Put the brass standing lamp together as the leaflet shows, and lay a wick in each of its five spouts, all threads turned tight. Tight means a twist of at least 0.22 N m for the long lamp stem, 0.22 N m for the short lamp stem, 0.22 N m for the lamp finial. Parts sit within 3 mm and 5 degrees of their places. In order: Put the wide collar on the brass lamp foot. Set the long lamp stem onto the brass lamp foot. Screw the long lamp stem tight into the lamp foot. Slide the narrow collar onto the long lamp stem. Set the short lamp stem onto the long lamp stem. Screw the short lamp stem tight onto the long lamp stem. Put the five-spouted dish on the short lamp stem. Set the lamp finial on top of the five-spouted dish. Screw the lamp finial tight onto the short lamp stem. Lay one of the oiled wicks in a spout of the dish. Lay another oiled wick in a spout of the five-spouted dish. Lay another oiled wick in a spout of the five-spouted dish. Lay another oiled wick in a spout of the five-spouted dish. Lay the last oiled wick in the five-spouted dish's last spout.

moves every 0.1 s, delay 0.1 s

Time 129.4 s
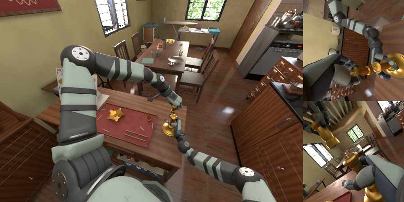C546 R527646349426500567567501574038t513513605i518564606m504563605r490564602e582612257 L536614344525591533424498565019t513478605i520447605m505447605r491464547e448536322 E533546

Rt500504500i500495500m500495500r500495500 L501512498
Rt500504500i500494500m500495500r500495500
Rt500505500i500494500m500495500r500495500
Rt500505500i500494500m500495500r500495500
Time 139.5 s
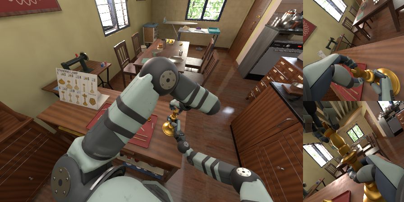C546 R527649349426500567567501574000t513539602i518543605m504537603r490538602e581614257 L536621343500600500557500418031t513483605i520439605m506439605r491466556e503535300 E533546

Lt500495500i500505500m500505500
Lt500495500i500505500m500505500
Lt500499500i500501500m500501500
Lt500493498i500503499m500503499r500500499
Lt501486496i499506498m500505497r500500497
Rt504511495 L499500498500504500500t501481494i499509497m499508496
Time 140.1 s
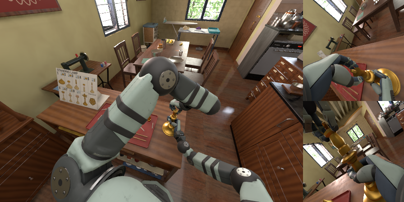C546 R527649349426500567567501574000t513539602i518543605m504537603r490538602e581614257 L536621343500600500557500418023t513479605i520444605m506444605r491466555e503535300 E533546

L499500499500522500500t501483495
L499500500499541500500t501483495i499510497r500500498
L498500499499550500500m500508498r500500498
Rt504510496 L498500499499552500500r500500498
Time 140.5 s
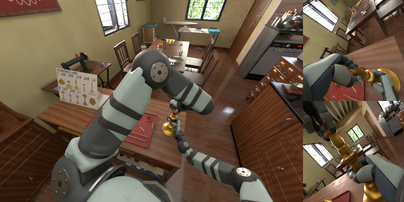C546 R527649349426500567567500574000t513539602i518543605m504537603r490538602e581614257 L536622343499600500520500402021t513478604i520445605m505445604r491466552e492528303 E533546

L499500499499553500500m500507498r500500498
L499501498499553500500
L499502498499553500500r500499498
L499501498499553500500
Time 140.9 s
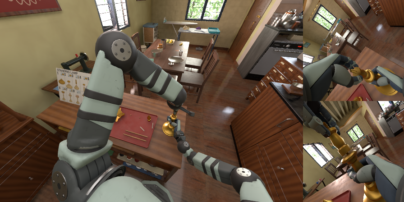C546 R527649349426500567567501574000t513539602i518543605m504537603r490538602e581614257 L536621343499600500454499411020t513478604i521444605m505445605r491466550e476524309 E533546

L500501498499553500500
L501499498499553499500i498510497m500507497r500499498
L501498498499554499500e482521518
L501498498500554499500
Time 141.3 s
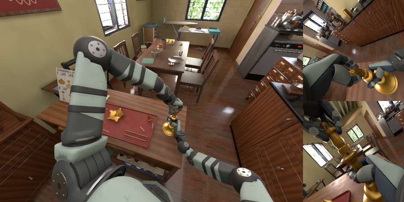C546 R527649349426500567567501574000t513539602i518543605m504536603r490538602e582614257 L536622342499600499403499477016t513475604i520446605m504446605r491465548e458532319 E533546

L501498498500554499500
L501497498500553499500
L501497497500553500500
L501497497500553500500
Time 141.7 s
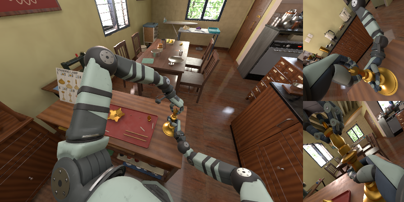C546 R527649349426500567567501574000t513539602i518543605m504536603r490538602e582614256 L536622343500600500410500544016t513475604i520446605m504447604r491464547e463537323 E533546

L501497497500553500500
L501497497499553500500
L500497497500553501500
L500496496500553501500
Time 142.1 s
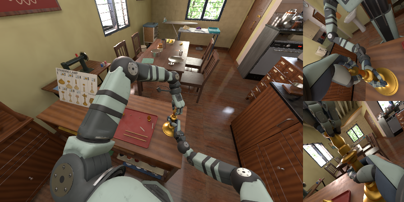C546 R527649349426500567567501574000t513539602i518543605m504536603r490538602e581614256 L536622343501600500477500597016t513475604i520446605m504447604r491464547e483548323 E533546

Ri498482491 L500496496500552501500
L500496497500553501500t500490497i499506498m501504498
L500496497500553501500t500496499i500502499m500501499
L499496497500549501500t500501500i500499500m500499500e527509483
